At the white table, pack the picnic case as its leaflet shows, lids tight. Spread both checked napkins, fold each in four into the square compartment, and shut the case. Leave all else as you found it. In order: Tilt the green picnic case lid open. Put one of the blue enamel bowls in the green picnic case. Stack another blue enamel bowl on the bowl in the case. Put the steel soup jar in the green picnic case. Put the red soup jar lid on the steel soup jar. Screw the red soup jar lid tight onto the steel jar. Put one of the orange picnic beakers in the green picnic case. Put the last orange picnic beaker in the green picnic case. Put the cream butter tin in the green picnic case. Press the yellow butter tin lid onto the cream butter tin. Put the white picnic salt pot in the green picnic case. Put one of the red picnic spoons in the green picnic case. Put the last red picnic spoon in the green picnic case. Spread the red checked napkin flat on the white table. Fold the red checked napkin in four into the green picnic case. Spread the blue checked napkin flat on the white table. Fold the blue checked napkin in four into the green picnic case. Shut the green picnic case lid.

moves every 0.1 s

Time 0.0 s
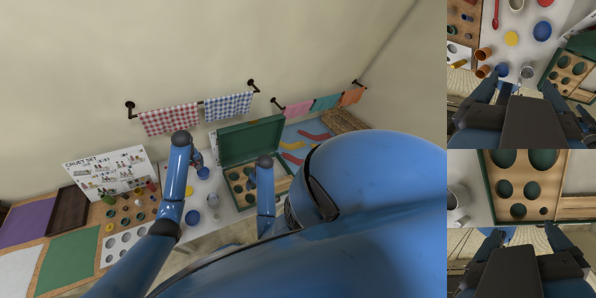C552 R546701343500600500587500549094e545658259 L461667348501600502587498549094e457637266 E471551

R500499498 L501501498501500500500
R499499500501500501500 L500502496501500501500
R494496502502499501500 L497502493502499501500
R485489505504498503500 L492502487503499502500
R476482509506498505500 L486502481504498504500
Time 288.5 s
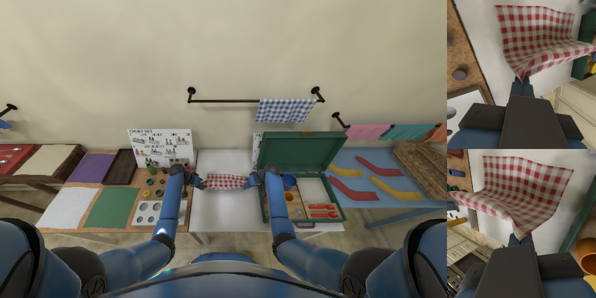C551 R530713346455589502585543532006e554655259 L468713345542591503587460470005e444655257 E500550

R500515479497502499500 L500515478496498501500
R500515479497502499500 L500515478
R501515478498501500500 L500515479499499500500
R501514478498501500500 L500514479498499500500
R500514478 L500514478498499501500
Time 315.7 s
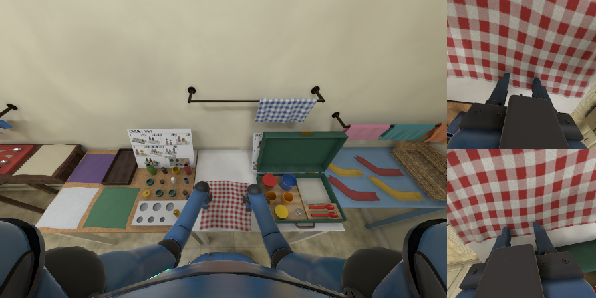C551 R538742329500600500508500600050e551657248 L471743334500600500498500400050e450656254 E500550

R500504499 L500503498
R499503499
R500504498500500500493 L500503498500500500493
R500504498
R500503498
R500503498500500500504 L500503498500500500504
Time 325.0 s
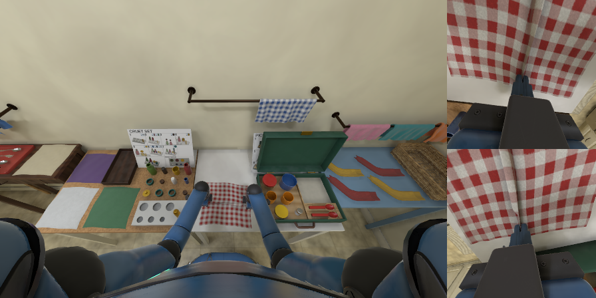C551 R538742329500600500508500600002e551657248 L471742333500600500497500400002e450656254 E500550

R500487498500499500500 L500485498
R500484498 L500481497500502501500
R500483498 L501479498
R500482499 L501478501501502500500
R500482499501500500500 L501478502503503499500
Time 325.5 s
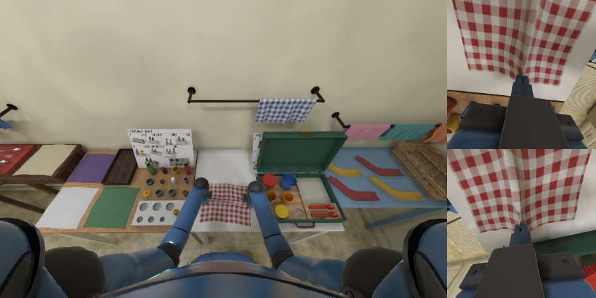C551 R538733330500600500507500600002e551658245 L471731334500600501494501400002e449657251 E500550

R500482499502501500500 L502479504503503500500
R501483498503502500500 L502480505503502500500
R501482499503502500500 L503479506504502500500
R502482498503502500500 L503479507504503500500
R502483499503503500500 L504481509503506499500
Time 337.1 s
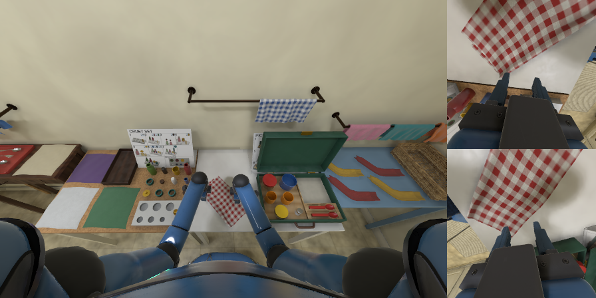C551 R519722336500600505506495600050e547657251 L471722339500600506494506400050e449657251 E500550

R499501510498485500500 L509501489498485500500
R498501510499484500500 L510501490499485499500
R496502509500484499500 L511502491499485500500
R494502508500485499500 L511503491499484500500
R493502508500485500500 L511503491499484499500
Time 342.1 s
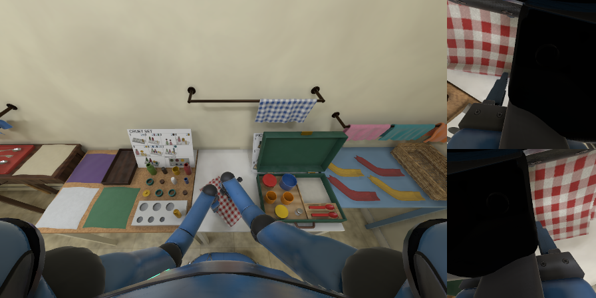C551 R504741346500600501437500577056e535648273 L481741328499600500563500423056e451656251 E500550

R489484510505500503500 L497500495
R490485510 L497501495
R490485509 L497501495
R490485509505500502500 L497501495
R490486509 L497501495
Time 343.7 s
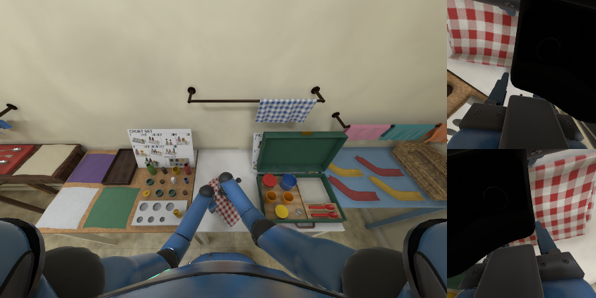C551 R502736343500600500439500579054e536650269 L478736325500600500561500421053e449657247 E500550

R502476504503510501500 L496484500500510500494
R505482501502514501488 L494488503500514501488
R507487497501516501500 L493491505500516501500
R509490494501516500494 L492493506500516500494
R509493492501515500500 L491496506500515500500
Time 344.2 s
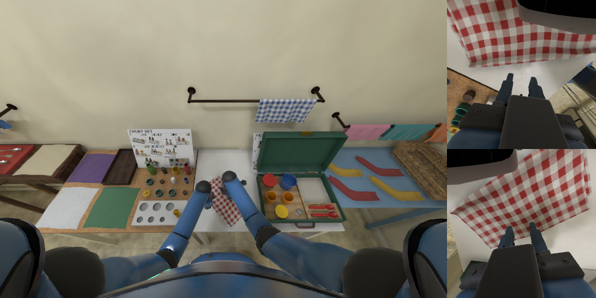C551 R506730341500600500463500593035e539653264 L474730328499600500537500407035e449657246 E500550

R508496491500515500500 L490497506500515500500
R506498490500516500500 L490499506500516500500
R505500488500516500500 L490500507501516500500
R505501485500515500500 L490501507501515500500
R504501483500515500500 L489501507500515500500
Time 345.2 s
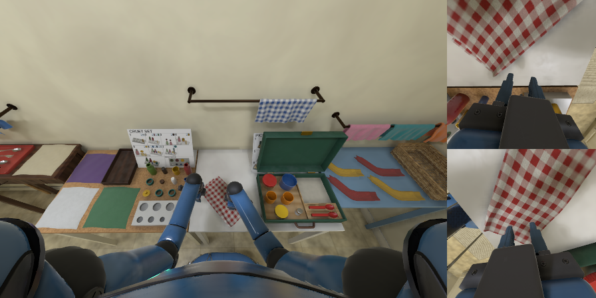C551 R512729325500600501523499597035e547657248 L462729339500600501477501403035e448656253 E500550

R502501478500515500500 L492500510500516500500
R502502478500516500500 L494500510500515500500
R501502479499516500500 L496500510500515500500
R498502479499515500500 L499502510500516500500
R494503477500515500500 L502502513501516500500
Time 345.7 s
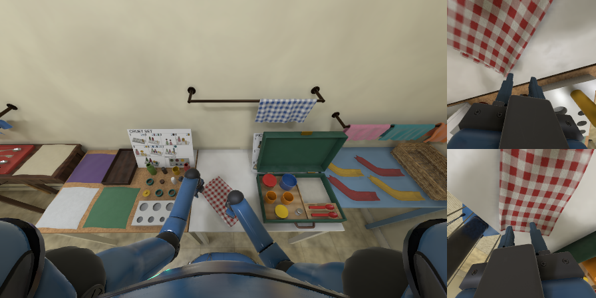C551 R512729315500600500549500587035e551658239 L459729345500600500451500413035e448655260 E500550

R490505476500515500500 L505501517502515500500
R487508476500516500500 L507501519502515500500
R486510479500516500500 L507503518502515500500
R488512483500514500500 L507504517503514500500
R493515489500510500500 L505504514504511500500
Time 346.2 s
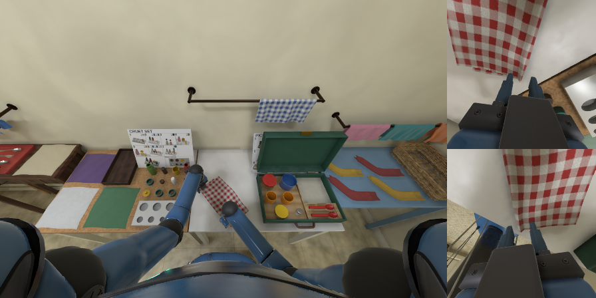C551 R506734304501600501573499568035e553658235 L463734354500600501427501432035e450651270 E500550

R497517494500507500500 L503504512505507499500
R498515497 L502502512505503499500
R499513498 L502498514
R499510499 L503493514506500499500
R500507498 L503489515
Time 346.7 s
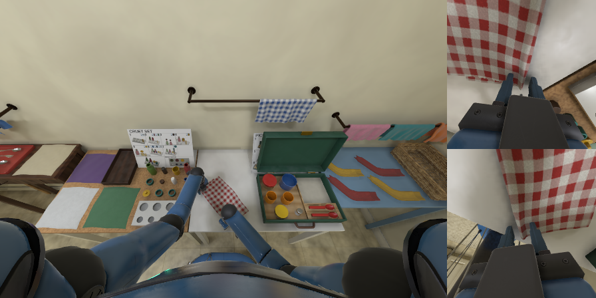C551 R505741304501600500576499565035e552658236 L463741353500600501424501435035e451650273 E500550

hold
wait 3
R499501498
hold
R499501497
R499501497
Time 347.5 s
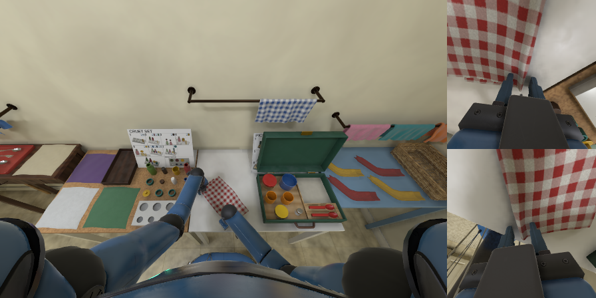C551 R506741303501600500576499565035e552658236 L463742353500600500424500435035e451650274 E500550

hold
hold
R499501498500500500493 L503482518507500499493
R499501498500500500487 L502483517507500499487
R499501498
R498501497 L502482516
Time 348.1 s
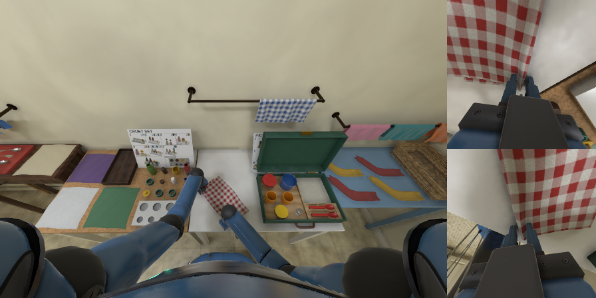C551 R505742303501600500576499565022e552658236 L462742353500600501424501435022e451650273 E500550

hold
R499501498500500500495 L503482517506500499495
L503483516
R499501497
hold
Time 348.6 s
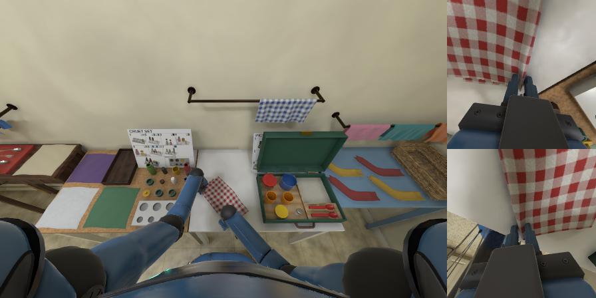C551 R505742303501600500576499565017e552658236 L462742353500600500424500435017e451650273 E500550

L502482517
R499500498500500500494 L502482517507500499494
hold
R499501498500500500496 L503483516506500499497
L502483515
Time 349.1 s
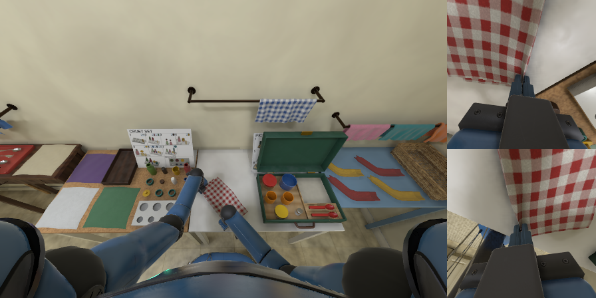C551 R505742303500600500576500565004e552658236 L462742353500600500424501435006e451650273 E500550

R499501497 L502483515506500499497
hold
L503483516507500499506
R499501498500500500495 L503483516507500499495
hold
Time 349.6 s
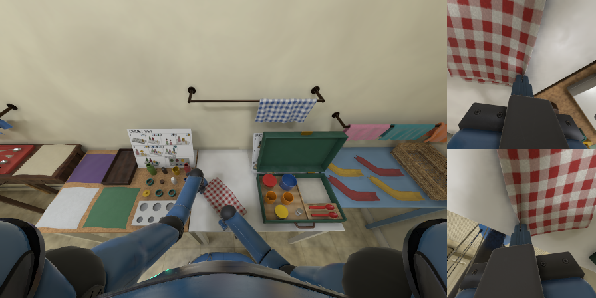C551 R505742303500600500576500565002e552658236 L462742353500600501424501435006e450650272 E500550

hold
hold
L502483516
hold
hold
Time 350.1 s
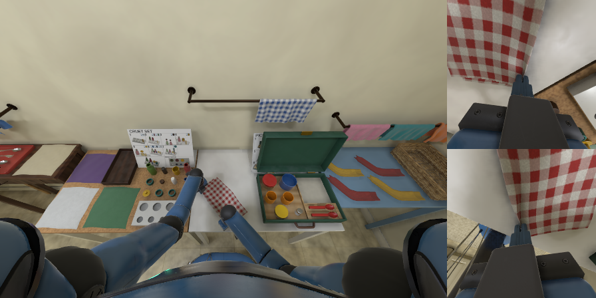C551 R505742303500600500576500565002e552658236 L462742353500600501424501435002e450650272 E500550

R500497499 L502482514
R501493499 L502479513505500499500
R501489498 L502475512504500500500
R500484498 L503471513
R501480499501500500500 L504468512504500499500
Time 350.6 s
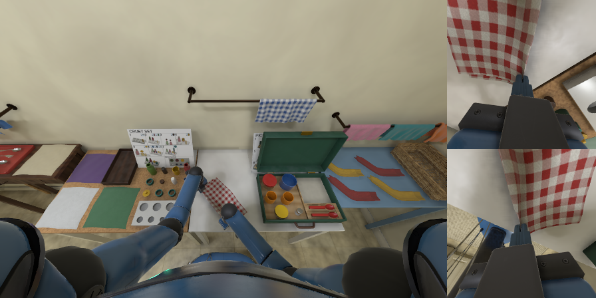C551 R505736303500600500576500565002e553658235 L461737352500600500424500435002e450651270 E500550

R503479500501500499500 L505467512504500498500
R506479503501500498500 L507468513505500498500
R508479505502500498500 L509470514505500498500
R509481506502500498500 L511472514504500498500
R510482507501500498500 L513473514504500498500
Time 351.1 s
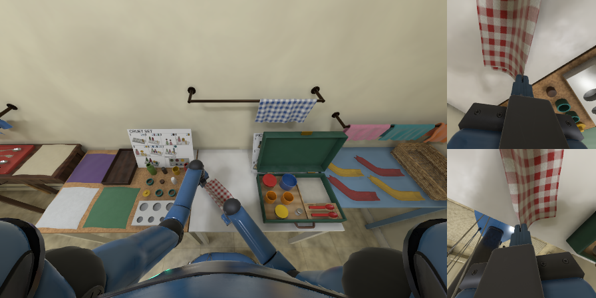C551 R510723306503600503576496565002e555658233 L466724357503600503424504435002e451651270 E500550

R511482508501500498500 L513473514504500498500
R511482508502500497500 L513474513504500497500
R510481508502500497500 L513474513504500497500
R510481508502500497500 L512474513504500497500
R511482508502500498500 L512474513504500498500
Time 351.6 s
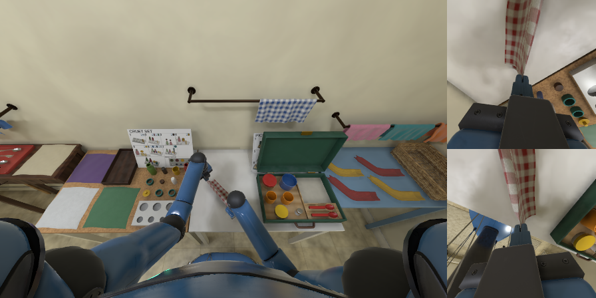C551 R516712312507600506576491565002e554658233 L472712362507600506424509435002e452650273 E500550

R511482508502500498500 L512475512504500498500
R511482508502500497500 L513475513504500497500
R512483509502500497500 L514475513504500497500
R513485510502500497500 L515476514504500497500
R514487511502500497500 L516478516505500497500
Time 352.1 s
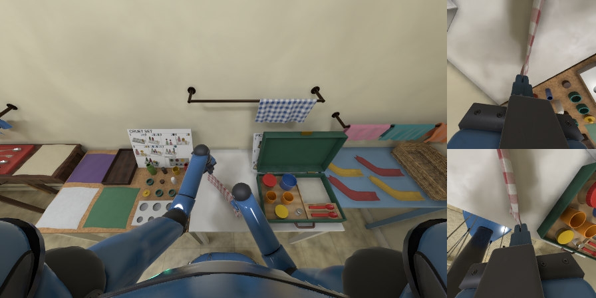C551 R523702318511599509575486564002e553658235 L479702369511599510425515436002e454648277 E500550

R516490512502500497500 L518481517505500497500
R518494512502500497500 L520483518505500496500
R519497513503500497500 L521485519506500496500
R519499513 L522485520506500497500
R519499512502500498500 L523484521506500497500
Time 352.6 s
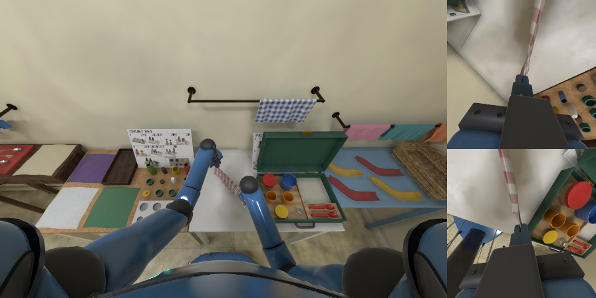C551 R533699326515598513575481564002e552658238 L490699377516598513426521436002e458643284 E500550

R519499513502500498500 L523482522507500497500
R518500512502500498500 L522480522508500497500
R517501510501500498500 L521477521508500496500
R514501507501500498500 L518475520508500496500
R510500505 L515474519
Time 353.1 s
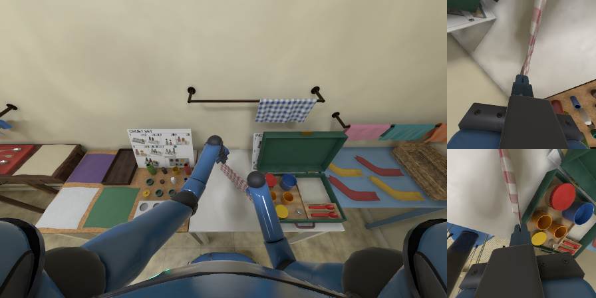C551 R543698333518597515574477563002e551658241 L499698383518597516426524437002e463638290 E500550

R507501503501500499500 L512474517508500497500
R504501501501500499500 L510472517
R501501500
hold
hold
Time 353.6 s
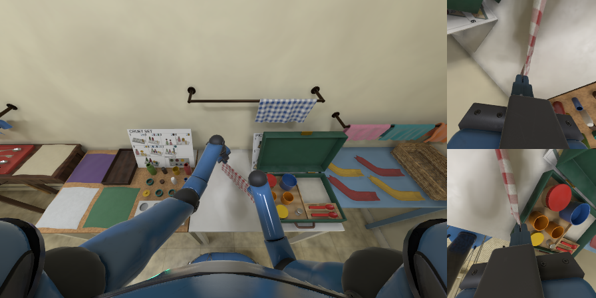C551 R544698334518597516574476563002e551658241 L501699384518597515426523436002e464636292 E500550

hold
hold
hold
hold
R500501498 L507469515
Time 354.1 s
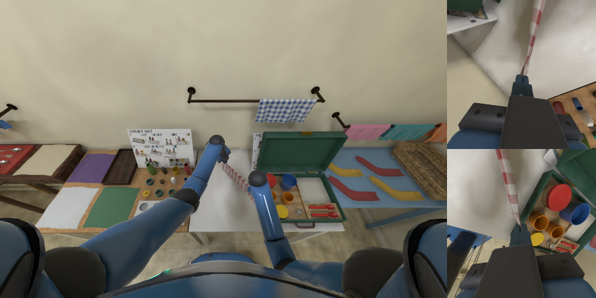C551 R544698334518597516574476563002e551658241 L501699384518597515426523436002e464636292 E500550

hold
hold
R500502498
hold
R500501498
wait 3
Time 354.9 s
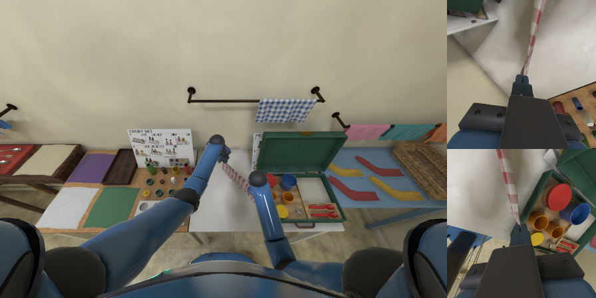C551 R545698334518597516574476563002e551658241 L501699384518597515426523436002e464636292 E500550

R499503498 L506472515
R499506497 L505474515
R498510496 L504477514510500496500
R497513496 L503481513
R494515494 L501485511
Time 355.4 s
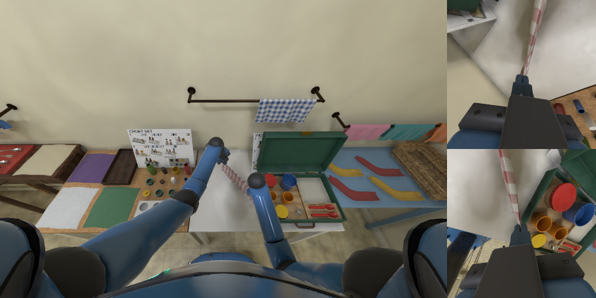C551 R544702333518597516574476563002e552658240 L500702384519597516427525437002e464637291 E500550

R492516492 L498487508
R490515490501500499500 L496487506
R489514489 L494486505
R488512488 L494487504508501497500
R488512488501500500500 L494489503
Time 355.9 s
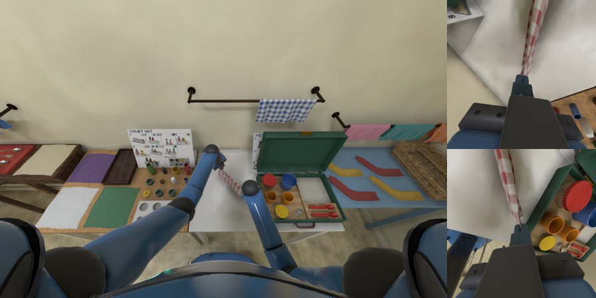C551 R539709329519597517573474563002e553658236 L495710379519597517427526437002e460641286 E500550

R488513488501500499500 L493490502507500497500
R488512489501500499500 L492491501
R488511489501500499500 L492492501
R488511488501500499500 L492493500506500498500
R488512487501500499500 L491495498
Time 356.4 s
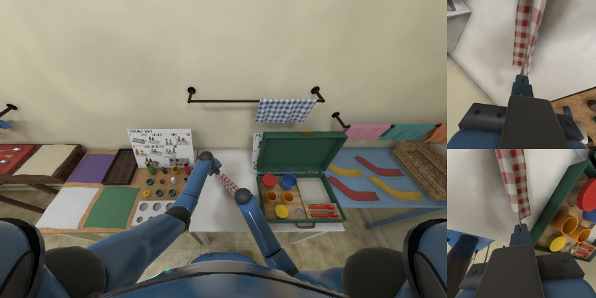C551 R532716323522596518573472562002e554658233 L488716373521596518427528438002e456646279 E500550

R487511487501500499500 L490496497505500497500
R487511488501500499500 L490497497
R487511488501500499500 L490499496505500498500
R487511488501500499500 L490500495
R488511488501500499500 L490501494504500498500
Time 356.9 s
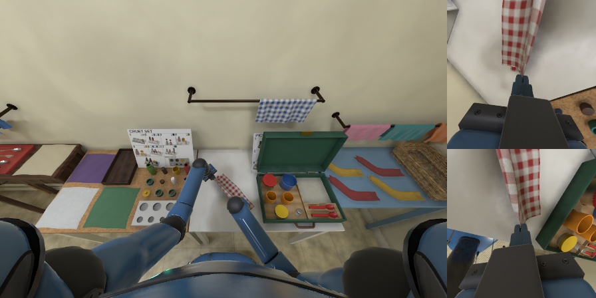C551 R525722317524595520572469562002e555658232 L481722368524595520428531438002e452650272 E500550

R488511488502500499500 L490503494504500498500
R488511488502500498500 L489504494504500498500
R487511487 L489505492503500498500
R487511488501500499500 L489506491503500498500
R488511488501499498500 L489507490503500498500
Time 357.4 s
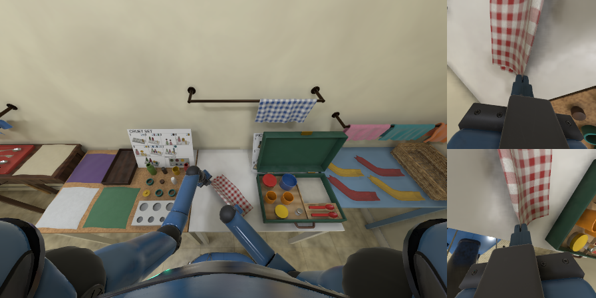C551 R519728312527594523571465561002e556658232 L475727362527594523429535439002e449653265 E500550

R488511488501499498500 L489508491
R487512489502500499500 L489510490502500498500
R488512489502500499500 L489511489502500498500
R489512489501500498500 L489511490502500498500
R489513489501500498500 L490512490
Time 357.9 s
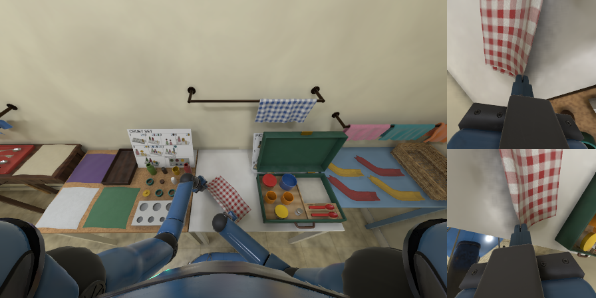C551 R512734307530592526570461560002e554658235 L469734357530592526430539440002e446655259 E500550

R489513489501500499500 L491512490502500499500
R491512491501500499500 L492511491502500499500
R493509492501500499500 L493510492501500499500
R494507493501500499500 L495507493501500499500
R496506495 L497505494
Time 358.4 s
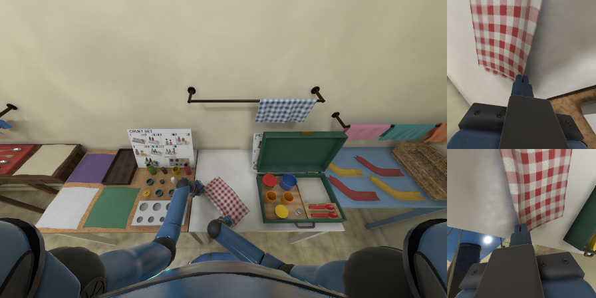C551 R508739303532591528569458559002e552658237 L465739354532591528431542441002e445656256 E500550

R497504496
L500501498500500499500
hold
L500500498
hold
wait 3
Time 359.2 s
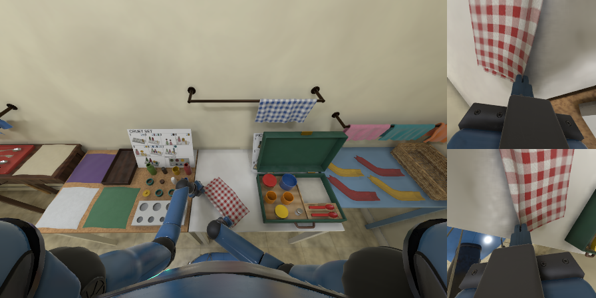C551 R508740303532591528569458559002e551658237 L465739353532591528431543441002e445656256 E500550

L500501498
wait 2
L500500498
hold
R499500498500500500522 L500500498500500500522
hold
R500500498 L500499498
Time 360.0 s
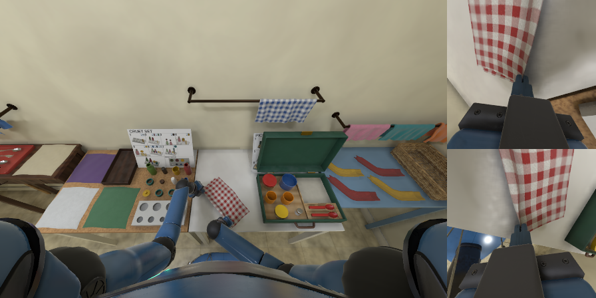C551 R508739303532591527569458559002e551658237 L465740353532591527431542441002e445656256 E500550

R499499498 L500498498
R499498497 L500498497
R498497496499500501500 L499497497499500502500
R498495496498500502500 L498495496498500503500
R497491496497500503500 L498491496498500503500
